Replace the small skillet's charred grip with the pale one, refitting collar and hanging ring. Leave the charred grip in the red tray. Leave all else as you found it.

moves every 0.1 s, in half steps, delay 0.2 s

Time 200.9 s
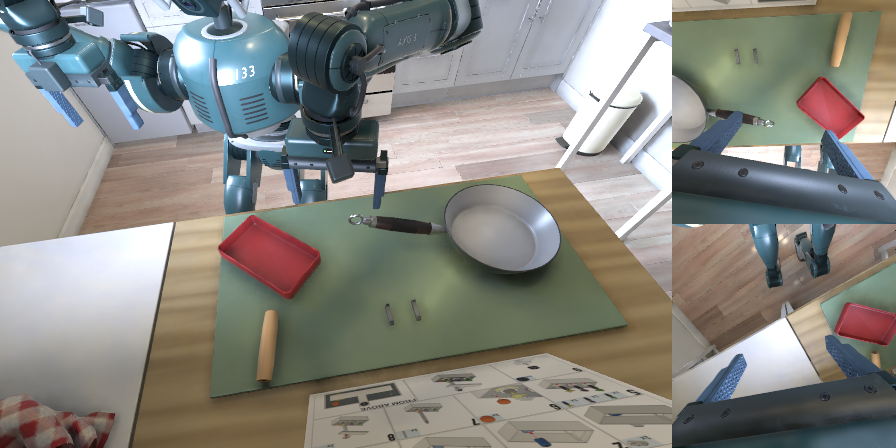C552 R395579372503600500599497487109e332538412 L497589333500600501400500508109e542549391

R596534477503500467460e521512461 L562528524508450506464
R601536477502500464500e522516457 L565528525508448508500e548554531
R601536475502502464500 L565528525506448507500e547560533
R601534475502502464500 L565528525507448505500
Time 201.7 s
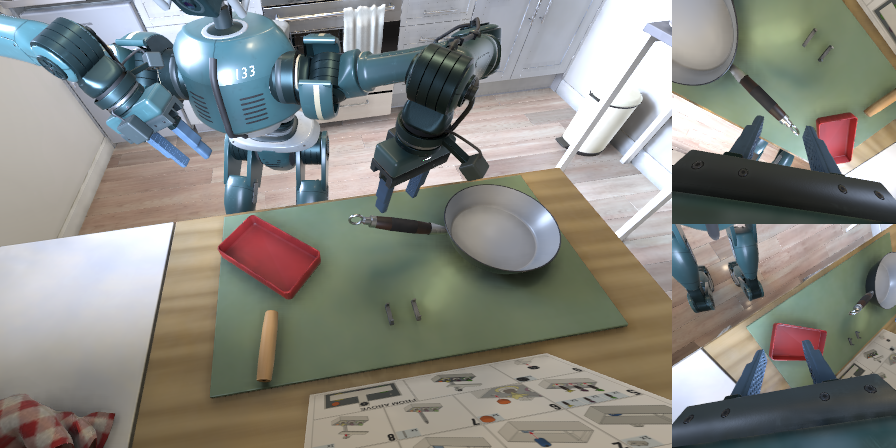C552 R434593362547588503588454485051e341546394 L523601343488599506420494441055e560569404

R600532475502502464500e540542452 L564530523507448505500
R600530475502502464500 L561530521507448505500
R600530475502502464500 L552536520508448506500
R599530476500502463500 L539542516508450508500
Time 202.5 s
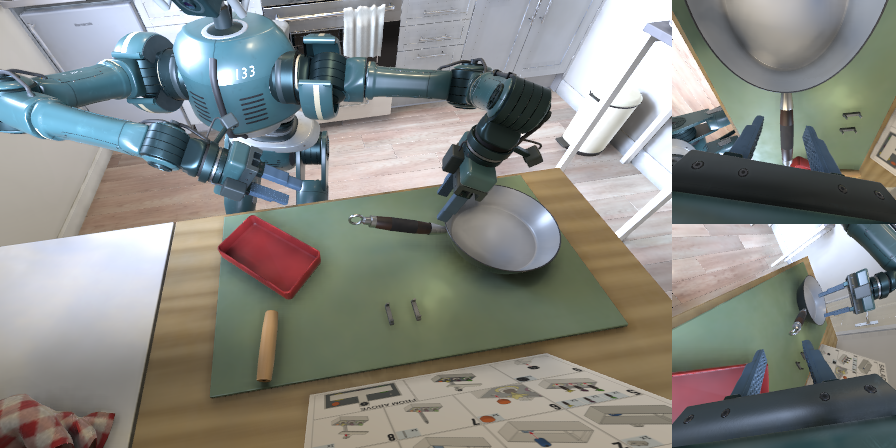C552 R477607352585553503553417482051e360570372 L545616352474597502485497401055e568594419

R552532494500500474500 L494518500502488501500
R534524497501500481500
R517512501 L500500500
R506504500499502497500
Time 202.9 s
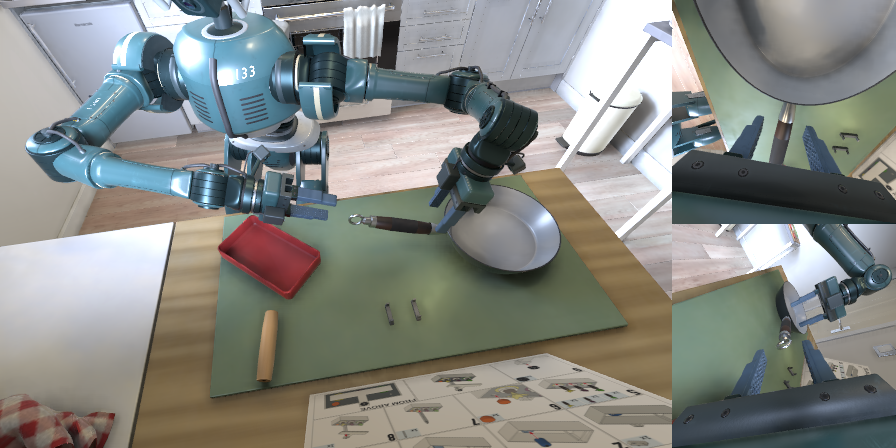C552 R493616350595532503532407481051e369592367 L544624352472596499503500400055e568598422

hold
R500502500500500500500
hold
hold
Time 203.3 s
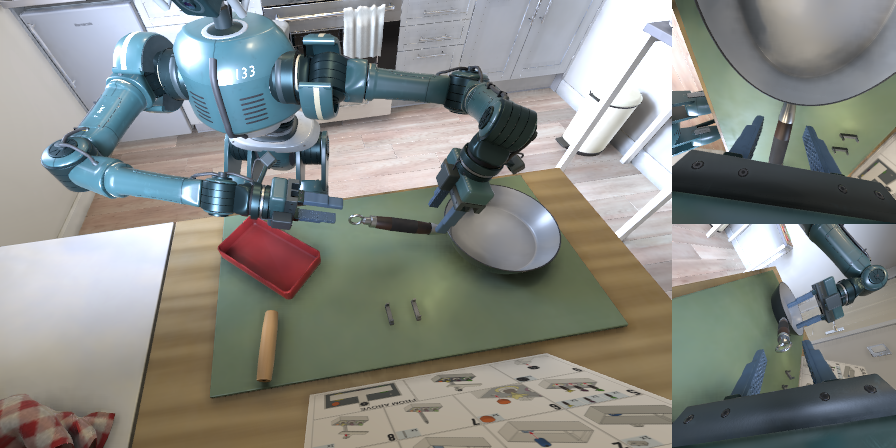C552 R495617350596528503528406481051e370596367 L544624352472596499504500400055e568598422

R502500501511502500497 L503520499500500500493
R506502500523506501500e507488499 L504538495
R512504498538510503500 L502544494500498500500e501500507
R512504496549514503500 L500540496e501496507
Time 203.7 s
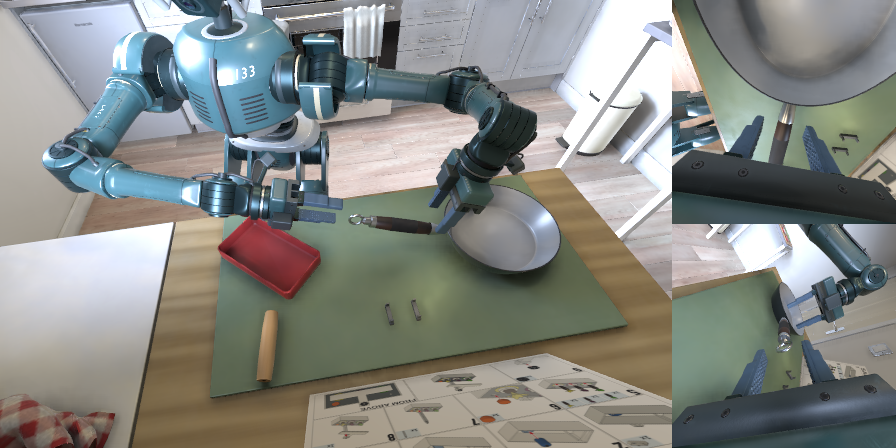C552 R495617350596528503528406478048e370597367 L545626351473596499503500400052e568598422

R515506495559516503500 L496534498e501496507
R517508496566518502500 L494526500500500500492
R519508497568520503500 L496516500
R519506495568520503500 L498506499500500500460
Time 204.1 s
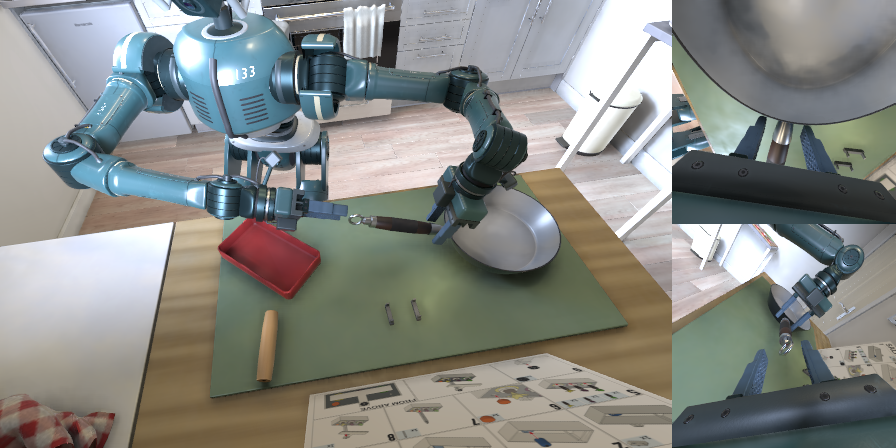C552 R497618349596528503526417450048e374594367 L545634351473596499504500400048e568598424

R519506497568518504500
R517508496566518504500
R516506498558516502500
R512506496547514502489
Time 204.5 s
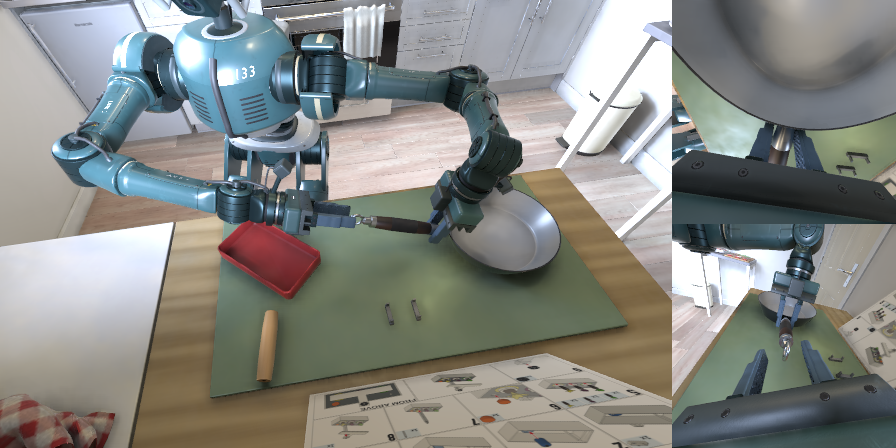C552 R502620348596528504515460410048e378592367 L544636351473596499504500400026e568598424

R509504499534508501500
R505502498523506501500
hold
R502500501
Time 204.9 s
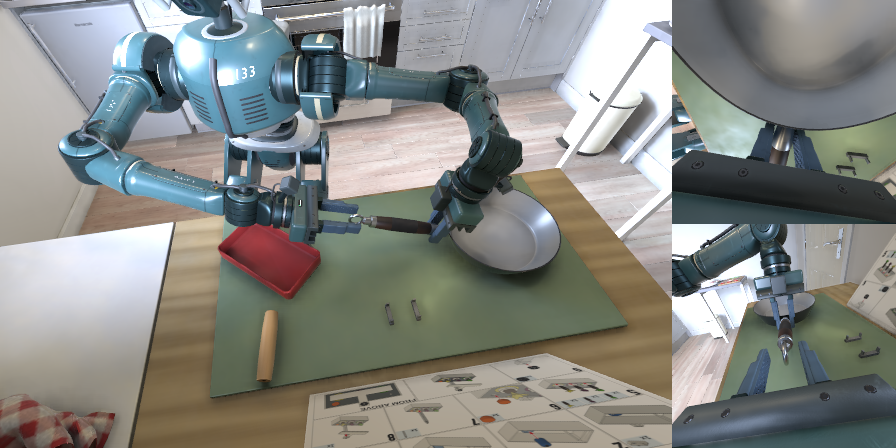C552 R505621348596528504506492400041e382592367 L544636351473596499504500400025e568598424

R502500501500500500500
hold
hold
hold
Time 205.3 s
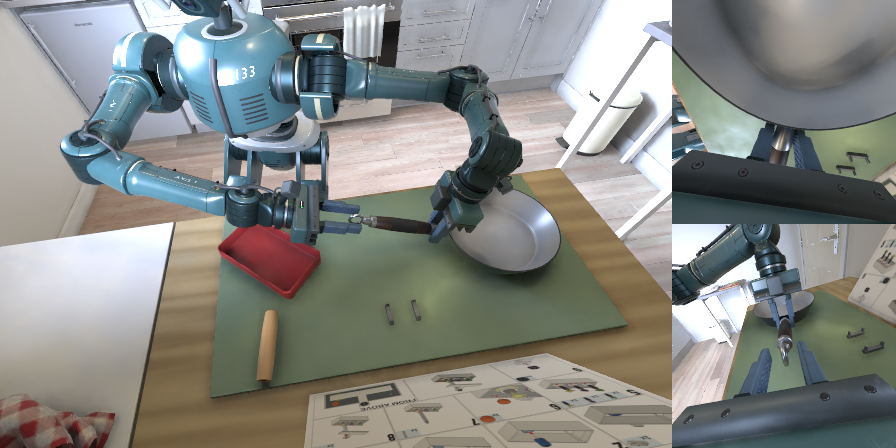C552 R505621348596528504504500400037e382592367 L544636351473596499504500400025e568598424

R498500499498500499486
R496502498498500499464
hold
hold
hold
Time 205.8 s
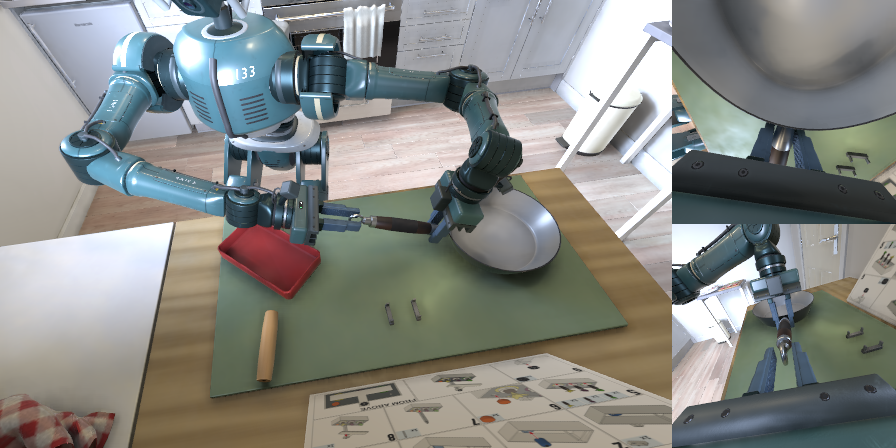C552 R505622347596527504504499400019e382592367 L544636351473596499504500400025e568598424

hold
hold
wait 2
R501500498463488500500
R501500498427478498500
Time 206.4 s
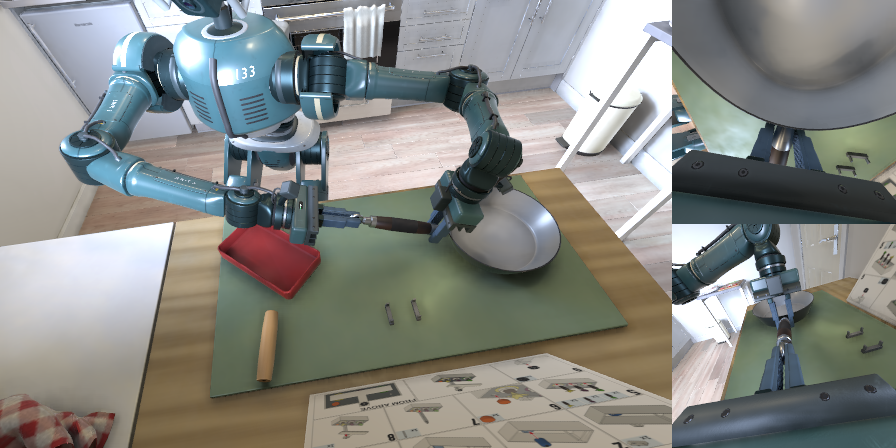C552 R505622348596527504504499400005e382592367 L544636351473596499504500400025e568598424

R500500500413476496500e496512500
R500500500413476496500
R500500500414476494500
R498500499414476494500
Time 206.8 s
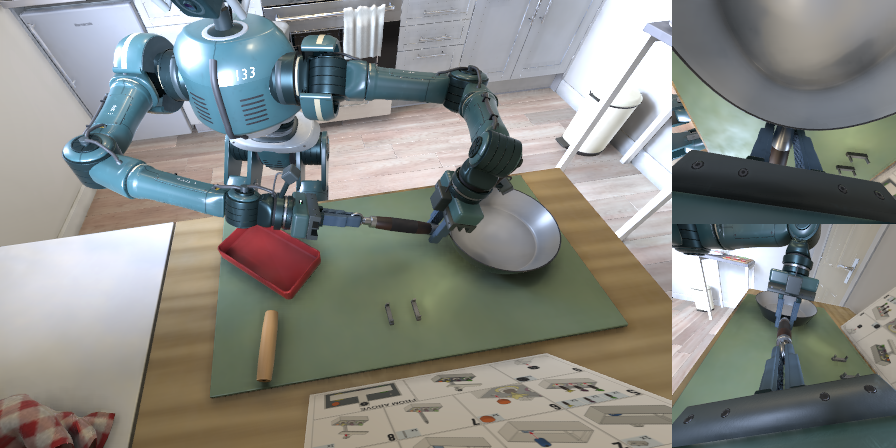C552 R505622347596528504518451415005e382594367 L544636351473596499504500400025e568598424

R498500499414476494500
R498498499426478495537
R498500499490496498500
R500500500562518502500
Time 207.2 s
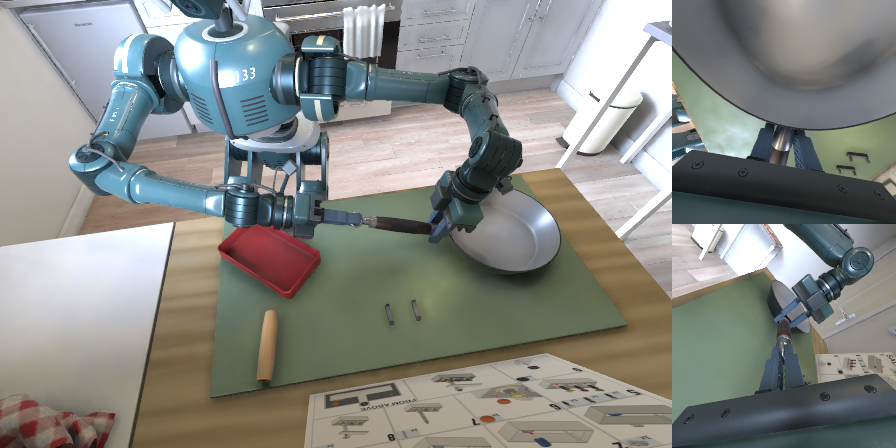C552 R505622347596528504527413459005e381599367 L544636351473596499504500400025e568599424

R502500501595528505500
R501500503602528506500e503466499
R502500501602528506500
R500500500600528505500
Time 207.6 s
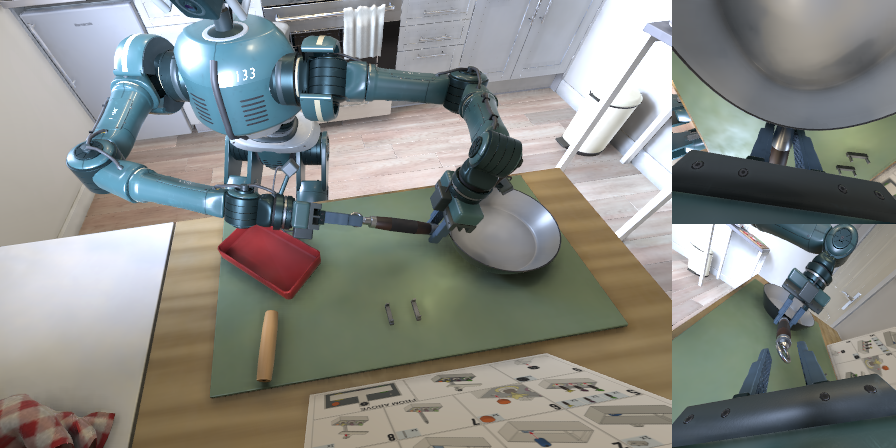C552 R505622347596528504522434428042e381598367 L544636351473596499504500400025e568599424

R500500500600528505500
R500500500600528505500
R502500501602528506500
R501500503602528506500
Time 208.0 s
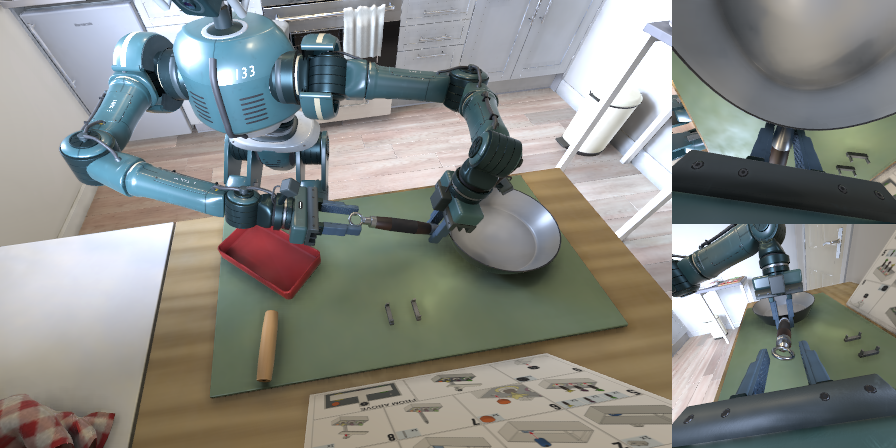C552 R505621347596527504504502400042e382592367 L544636351473596499504500400025e568598424

R499500502599528507500
R500500500599526507500
R500500500600528505500e507474503
R500500500600528505460
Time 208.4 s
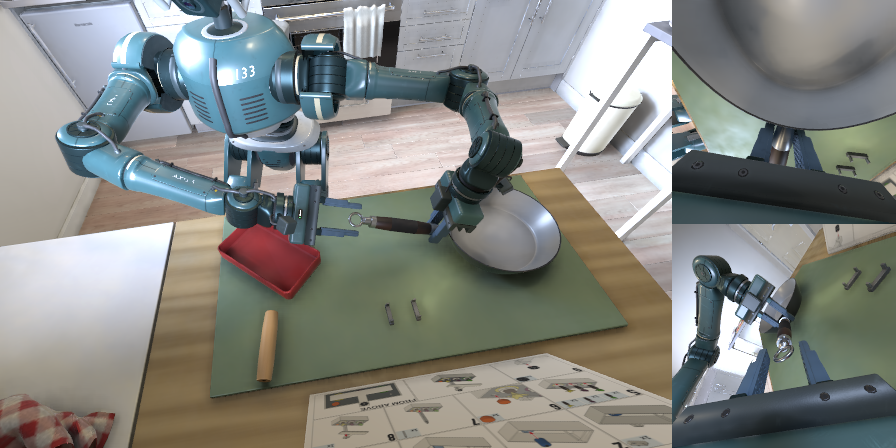C552 R505622347596528504483570430042e383587367 L544636351473596499504500400025e568598424

R500500500600528505460
R500500500586524506463
R500500500516504503500
R500498500441484497500
